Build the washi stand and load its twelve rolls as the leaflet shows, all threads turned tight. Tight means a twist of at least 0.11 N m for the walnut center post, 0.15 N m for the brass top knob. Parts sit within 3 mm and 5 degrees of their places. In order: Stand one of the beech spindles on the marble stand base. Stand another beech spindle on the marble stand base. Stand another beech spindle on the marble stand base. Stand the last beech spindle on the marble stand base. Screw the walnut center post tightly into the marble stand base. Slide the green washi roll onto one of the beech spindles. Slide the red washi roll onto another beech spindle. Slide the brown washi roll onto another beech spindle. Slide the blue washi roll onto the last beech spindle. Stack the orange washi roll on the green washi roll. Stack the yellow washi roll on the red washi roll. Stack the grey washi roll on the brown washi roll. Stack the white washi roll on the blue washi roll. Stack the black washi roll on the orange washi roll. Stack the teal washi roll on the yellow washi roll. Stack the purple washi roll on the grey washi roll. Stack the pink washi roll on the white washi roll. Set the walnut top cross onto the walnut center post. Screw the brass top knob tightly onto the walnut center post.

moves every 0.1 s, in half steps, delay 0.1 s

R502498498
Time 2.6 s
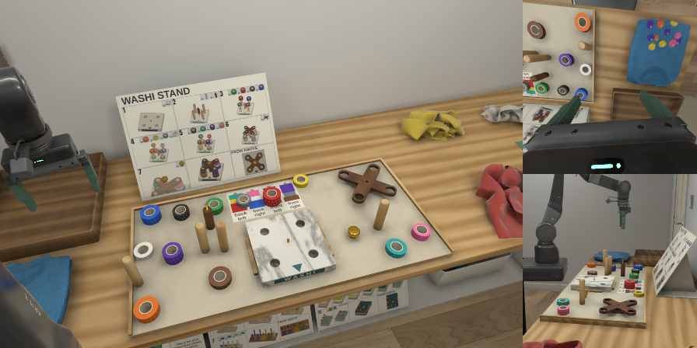C542 R397621373500600500409500459110e428524295

B499497499
R500500498 B497490497
R502500500 B493481495
B490471492
B487462490
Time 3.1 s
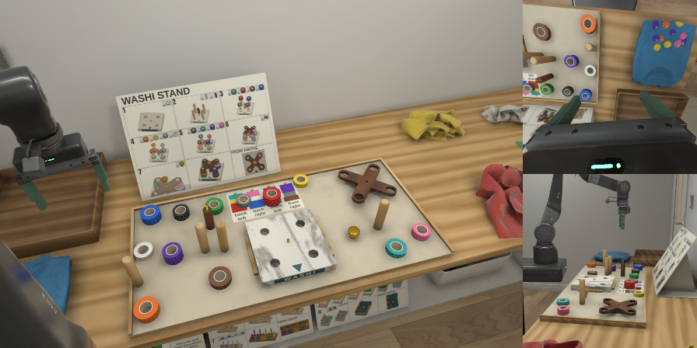C542 R406621374500600500408500460110e436524296

B484454488
B481448486
B479443484
B478439483
B478437483
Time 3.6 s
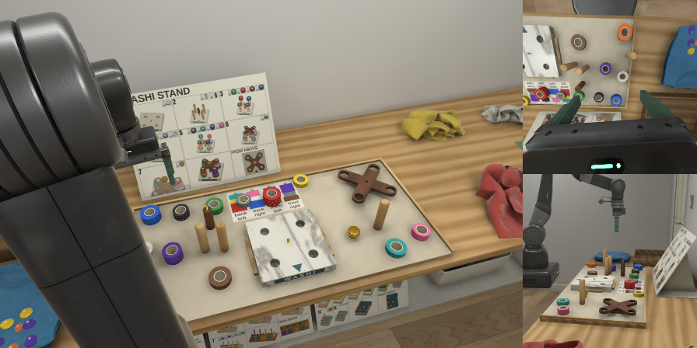C542 R443621379500600500406500465110e469524299

B478437483
B478438483
B478440483
B479444485
B482449486
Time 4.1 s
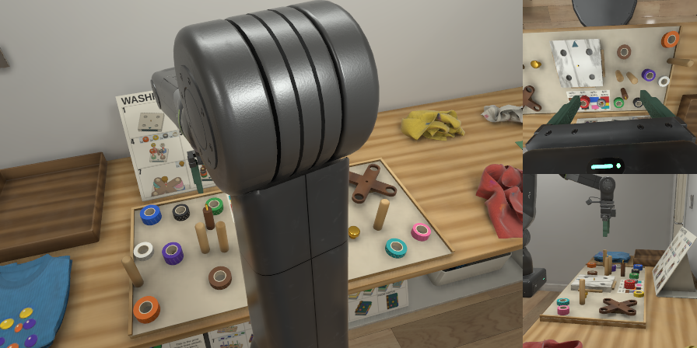C542 R486621381500600500404500471110e507524300

B484455488
B487463490
B490472492
B494482495
B497491498
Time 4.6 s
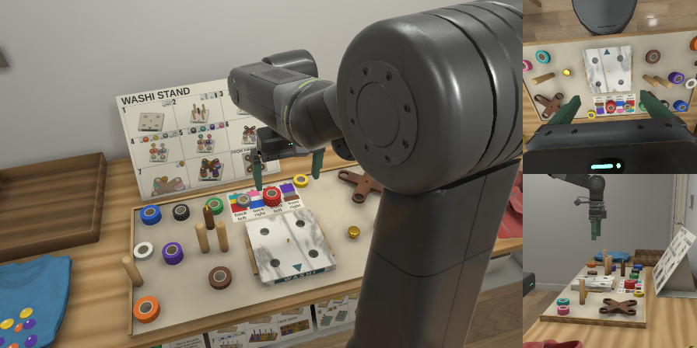C542 R510621382500600500403500474110e528524299

hold
hold
hold
hold
R489498497500496500460
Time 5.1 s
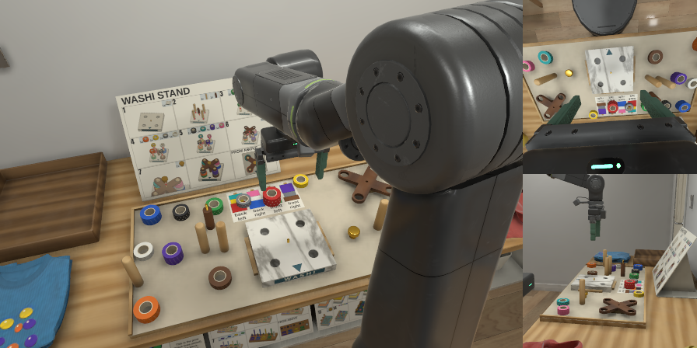C542 R510621382500600500403500474110e528524299

R470498497500490500460
R443496496500478500460
R420496496500470500460
R403500494500464500460
R395506492500460500470
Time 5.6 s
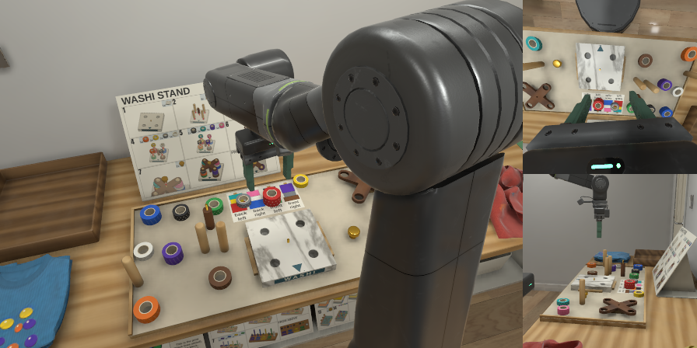C542 R494621381501600500411500454070e523525301

R395524492501462502500
R403546494501466502500
R429572496501474502500
R454588497501482502500
R479580499501490502500
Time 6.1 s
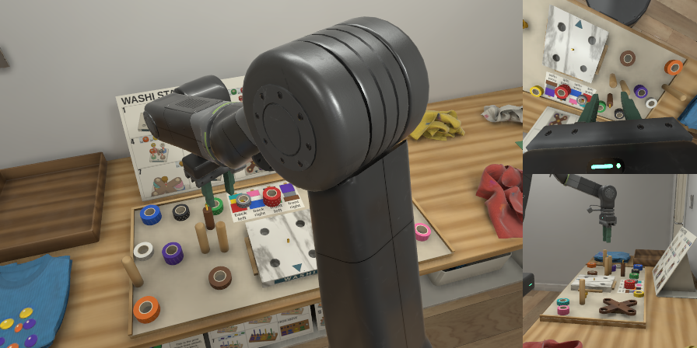C542 R471636380500600500428500431040e509531309

R493558498
R501530498
R503510497
hold
hold
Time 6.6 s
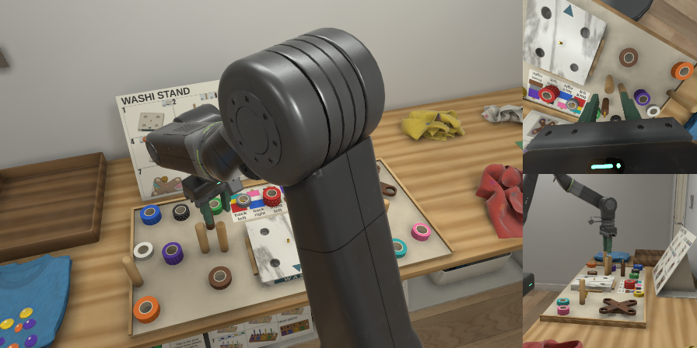C542 R470644380500600500429500430040e506533312

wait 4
R503498497
hold
hold
R502498499
R502500499
R501514498
R503532497
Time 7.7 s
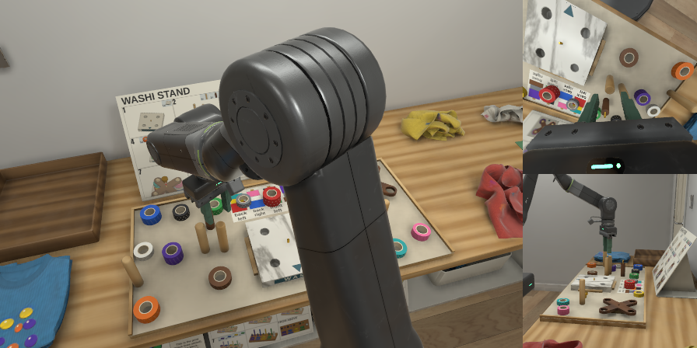C542 R470646380500600500429500430040e506533313

R503552497
R503564497
R502554499
R502536499
R503516497500500500500
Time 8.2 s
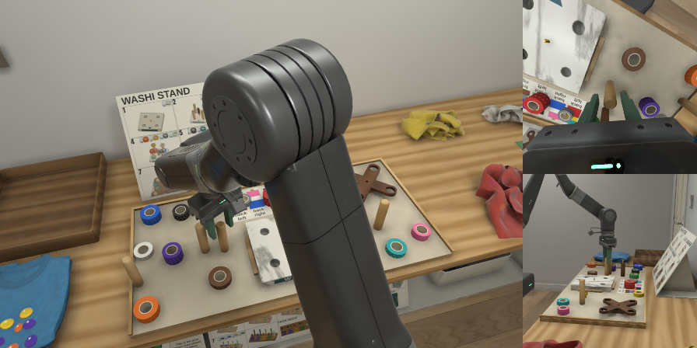C542 R470660380500600500429500430040e501538319

hold
hold
R502498499500500500475
hold
hold
hold
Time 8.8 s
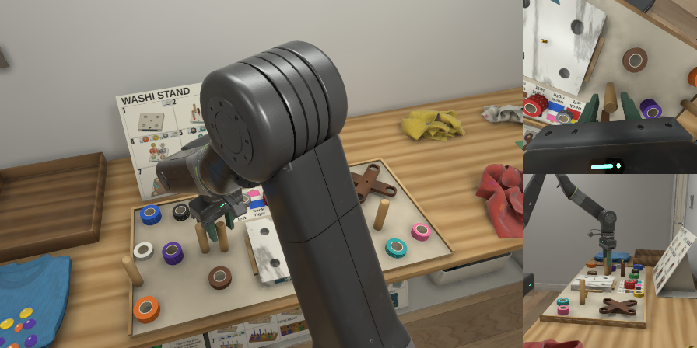C542 R471660379500600500429500430040e501538319

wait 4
R501498498500500500490
hold
hold
R504486501
R513472503
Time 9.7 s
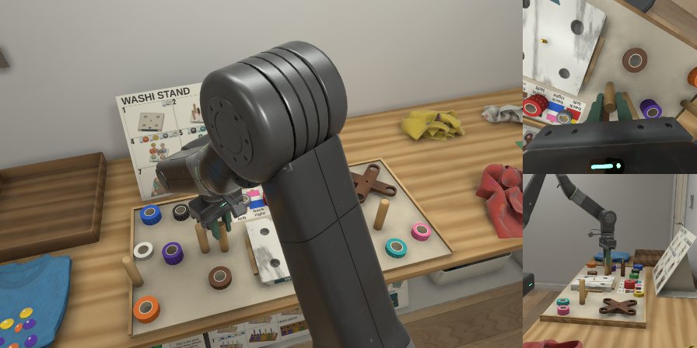C542 R471660379500600500429500430021e501538319

R538458511
R563452521
R586460527
R593474532
R579490525
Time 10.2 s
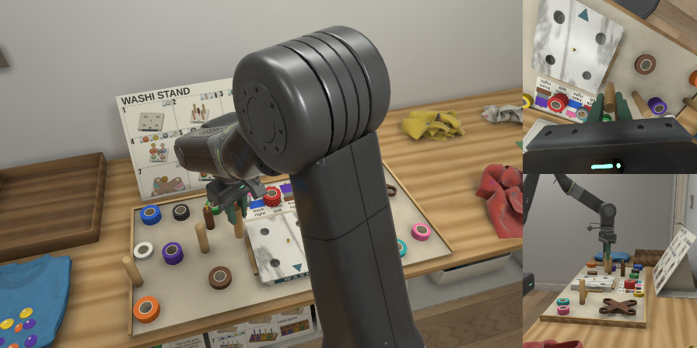C542 R486650385500600500429499430021e512533317

R554502517
R527506508
R509504502
hold
hold
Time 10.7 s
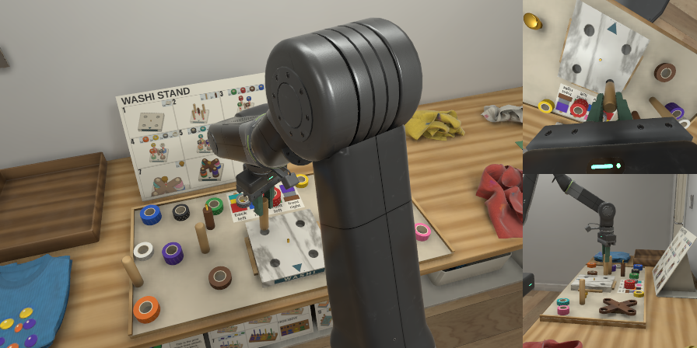C542 R495650388500600500429500430021e515533319

hold
hold
R501510498
R503522497
R501526498
R501526498
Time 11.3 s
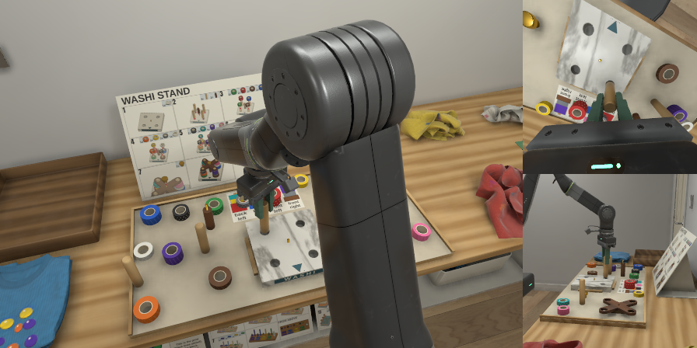C542 R496654388500600500429500430021e514535321

R501524498
R501522498
R501512498
hold
hold
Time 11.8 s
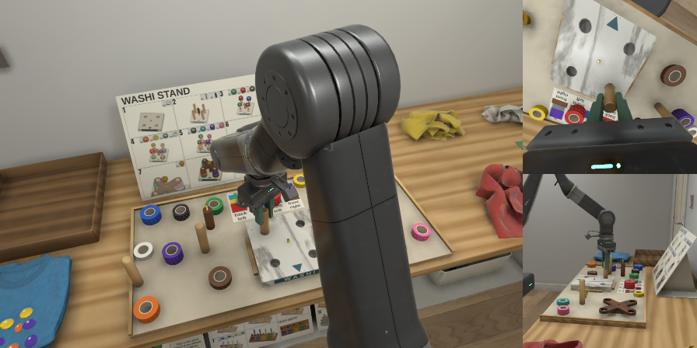C542 R495659388500600500429500430021e513536323

R501500498500500500513
hold
hold
hold
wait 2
R501490498
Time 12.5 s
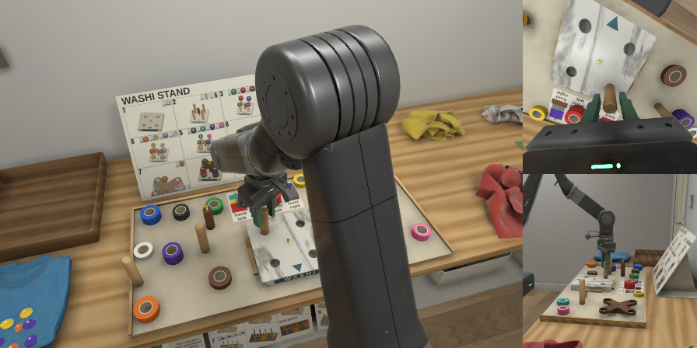C542 R496659388500600500429500430034e513536323

R501476498
R501456498
R499436498
R488432493
R469446485
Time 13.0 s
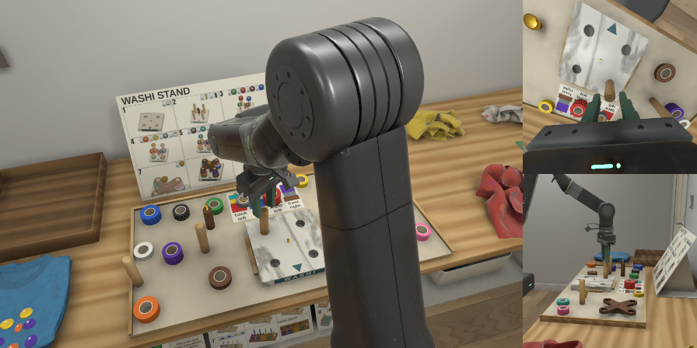C542 R495646387500600500429500430034e516532316

R439464472500502500506
R409476460
R392482449500504500500
R385488447
R383496448501504502500
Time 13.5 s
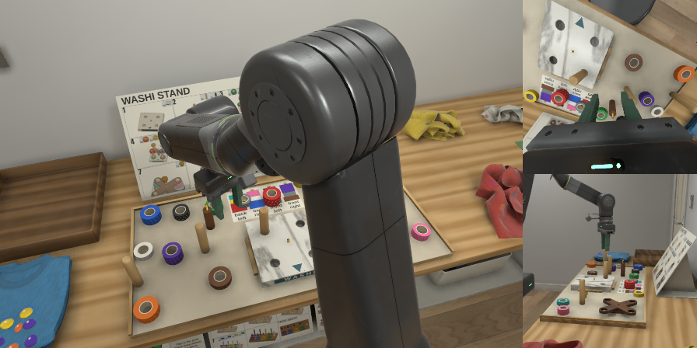C542 R470640377500600500427501432040e508531309

R385502447501506502500
R385506447
R385508447498504501500
R388514449498504501500
R392522449501504502500
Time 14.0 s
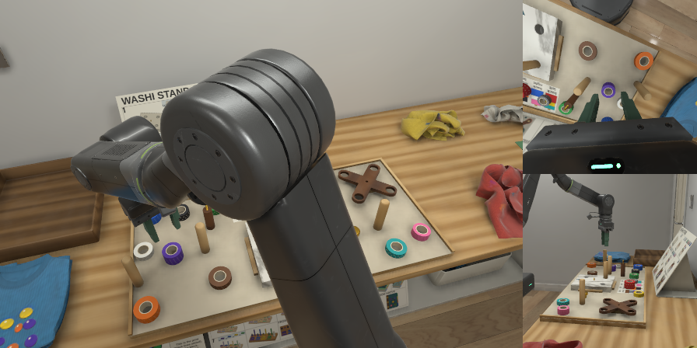C542 R438642363501600500424501435040e493536305

R410526457501504502500
R439528470
R467524486
R488512495
R499502498
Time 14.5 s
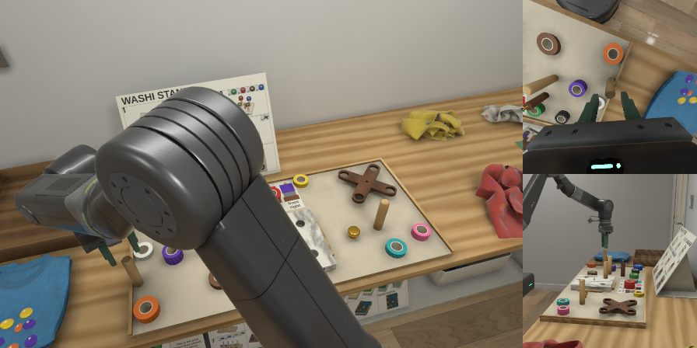C542 R423649356500600500423500436040e483542304

hold
hold
hold
R504510499
R504524499
R502540499
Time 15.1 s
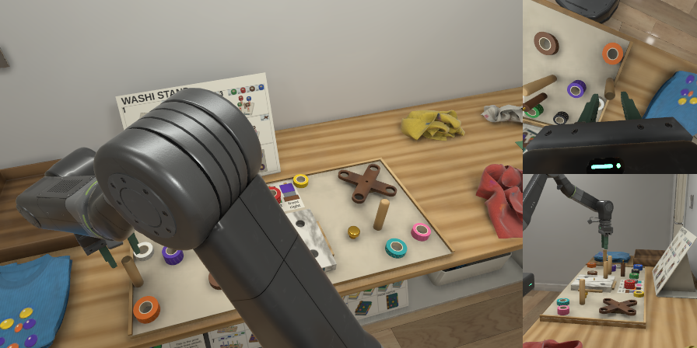C542 R423651356500600500423500436040e482542305

R502548499
R502540499
R502526499
hold
R502502499
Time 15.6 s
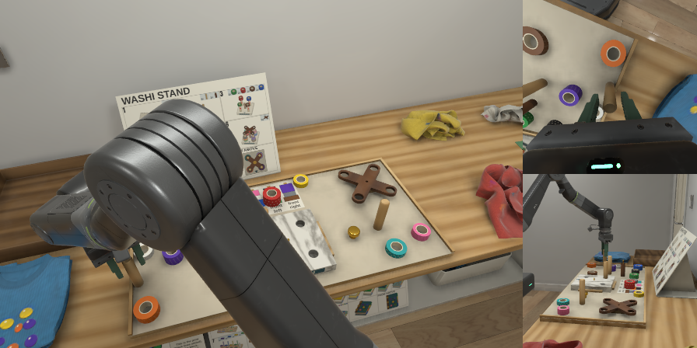C542 R423660356500600500423500436040e479546307

R502498499500500500475
hold
hold
hold
hold
hold
